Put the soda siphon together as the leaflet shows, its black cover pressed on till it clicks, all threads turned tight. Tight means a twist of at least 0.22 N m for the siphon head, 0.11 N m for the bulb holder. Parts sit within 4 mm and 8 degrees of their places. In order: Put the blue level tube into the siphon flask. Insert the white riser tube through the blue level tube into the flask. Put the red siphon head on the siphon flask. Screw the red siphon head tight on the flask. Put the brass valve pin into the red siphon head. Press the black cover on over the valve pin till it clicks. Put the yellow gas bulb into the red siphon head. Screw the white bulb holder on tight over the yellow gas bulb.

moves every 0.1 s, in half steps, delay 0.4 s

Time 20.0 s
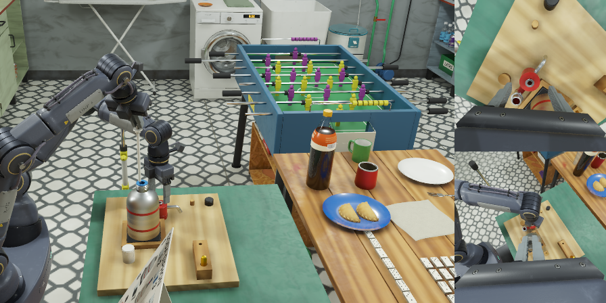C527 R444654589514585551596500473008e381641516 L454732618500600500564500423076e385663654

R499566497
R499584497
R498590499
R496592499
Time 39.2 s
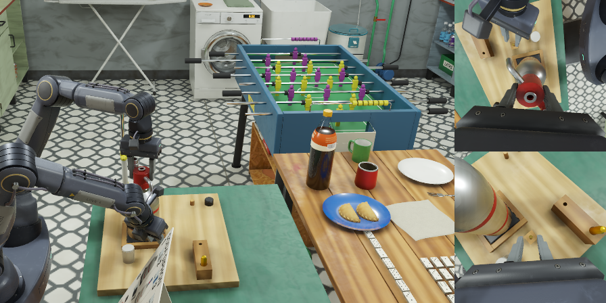C527 R459737564523587543589500454028e388645504 L444699590500600500401500515051e374645625

L497500501500586500500
L497500501500598500500e511510520
L498500499500602500500
L498500499500606500500
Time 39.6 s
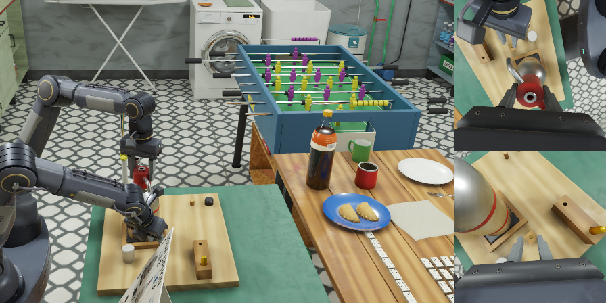C527 R459737564523587543589500454028e388645504 L444699590500600500405500531051e375645626

L498500499500606500500
L498500499500608500500
L498500499500606500500
L498500499500606500500
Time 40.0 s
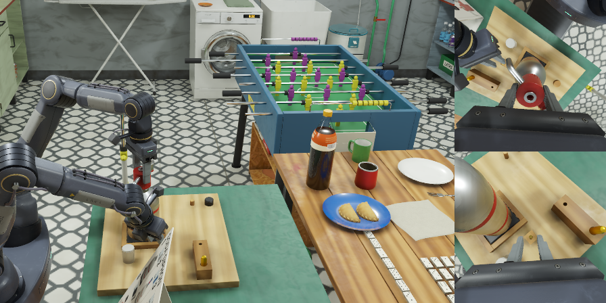C527 R459737564522587543589500454028e388645504 L444699590500600500449500586051e377647629

L498500499500606500500
L498500499500604500500e516514517
L498500499500606500500
L498500499499606502500
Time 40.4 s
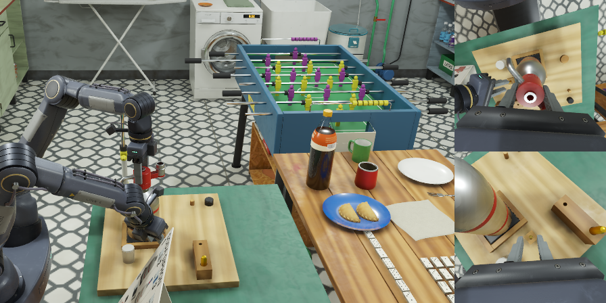C527 R459737564523587543589500454028e388645504 L444699591500600500527500596051e378649632

L498500499500606500500
L498500499500604500500
L498500499499606502500
L498500499500606500500
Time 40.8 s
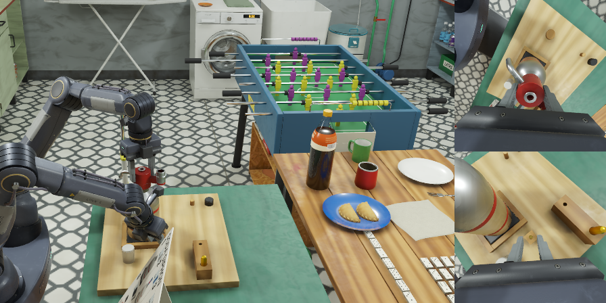C527 R459737564523587543589500454028e388645504 L444699591500600500587500549051e381651635

L498500499500604500500e519518514
L498500499500604500500
L496500499500604500500
L496500499500604500500
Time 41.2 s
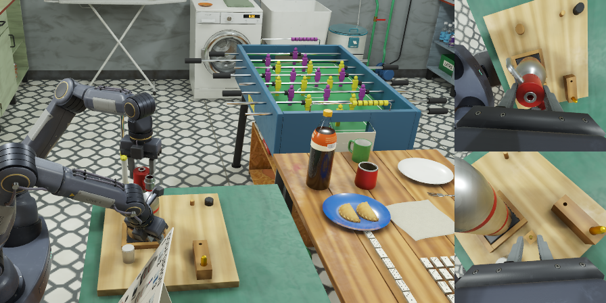C527 R459737564523587543589500454028e388645504 L445699591500600500596500472051e383653638

L496500499500606500500
L496500499500604500500
L498500499500588500500e519520508
L498500499500568500500
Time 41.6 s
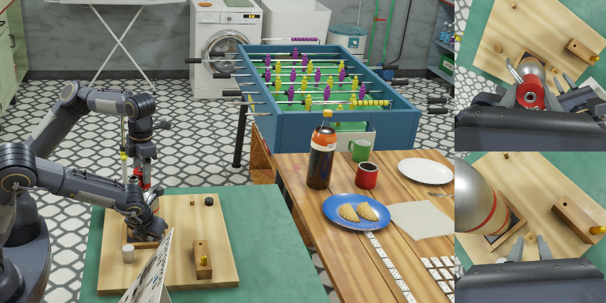C527 R459737564523587543589500454028e388645504 L445699591500600500549500413051e386657641

L498500499500538500500
L496500499500512500500
hold
hold
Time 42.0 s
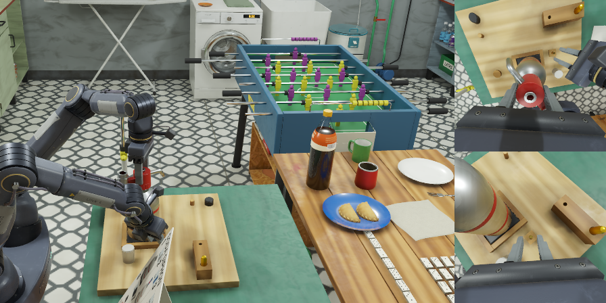C527 R459737564523587543589500454028e388645504 L445699590500600500481500402051e389660642

L497500501500500500513
hold
hold
hold
L498476499500492500500
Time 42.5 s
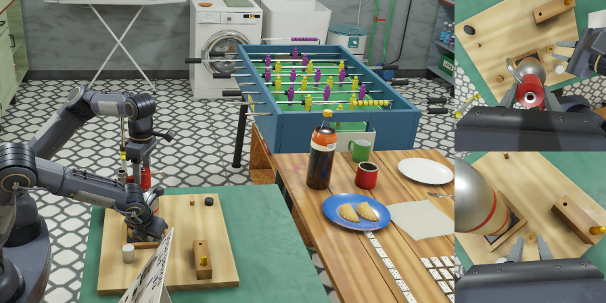C527 R459737564523587543589500454028e388645504 L445699590500600500470500405051e390661643

L498438499500480500500
L496434499500462500500
L496464499500440500500
L497492501502420501500e483480482
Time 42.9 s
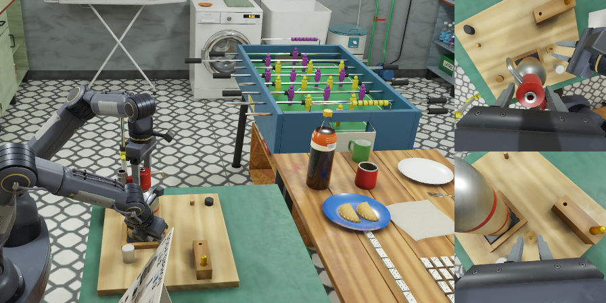C527 R459737564522587543589500454028e388645504 L445699591500600500471500404064e390661643

L499500502502404501500
L498498499501394498500
L498498499501394498500
L497498501500392500500
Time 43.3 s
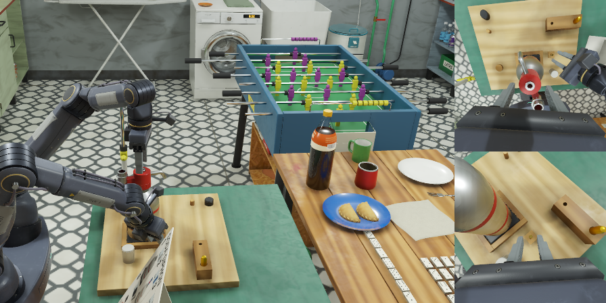C527 R459737564523587543589500454028e388645504 L444689590499600499505500400064e389658638

L498498499500392500500
L498500499500390500500
L496498499500392500500
L496498501500394500500
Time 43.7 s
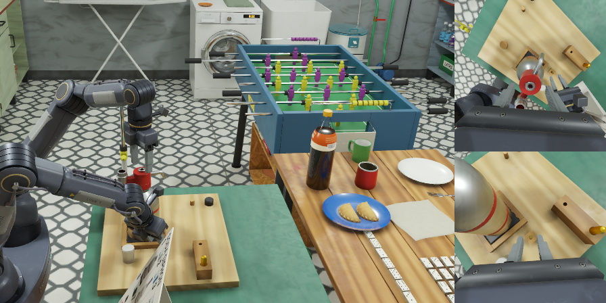C527 R459737564522587543589500454028e388645504 L444689590500600500574500433064e385654635

L497500501500394500500e494494494
L497500501500394500500
L497498501500390500500
L498498499500392500500
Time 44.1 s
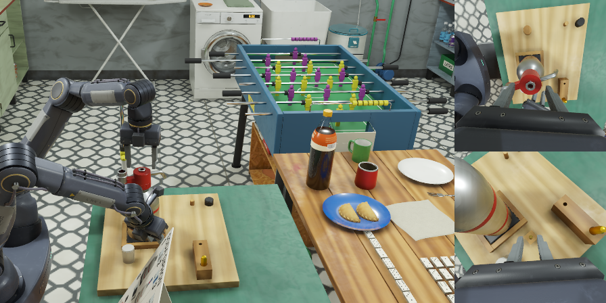C527 R459737564522587543589500454028e388645504 L444689590500600500600500508064e382651633

L498498499500390500500
L498498499500392500500
L498498499500394500500
L498500499500390500500
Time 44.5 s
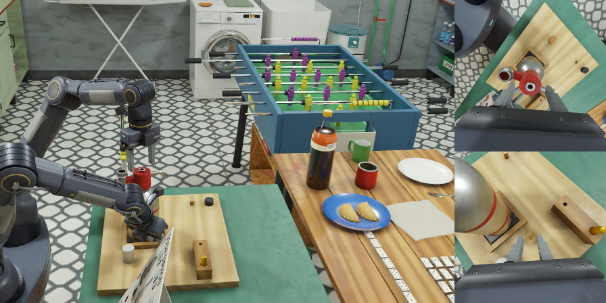C527 R459737564522587543589500454028e388645504 L444689591500600500563500577064e380649631

L497500501500392500500
L497498501500392500500e496496492
L498498499500392500500
L497500501500392500500
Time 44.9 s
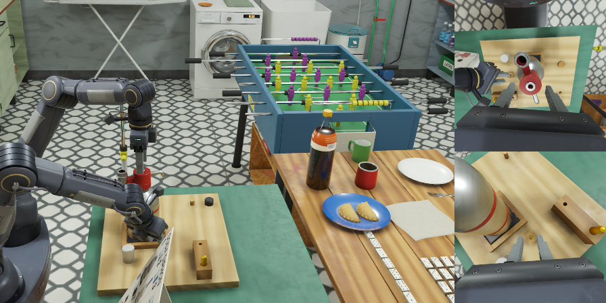C527 R459737564522587543589500454028e388645504 L445689590500600500487500599064e377647627

L498498499501394498500
L498498499500392500500
L498498499500394500500
L497500501500394500500
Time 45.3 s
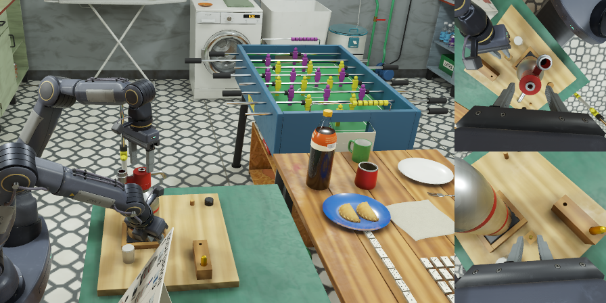C527 R459737564523587543589500454028e388645504 L445689590500600500419500559064e376646625

L497498501500390500500
L497498501500392500500
L498500499500394500500
L498500499500410500500e493498475
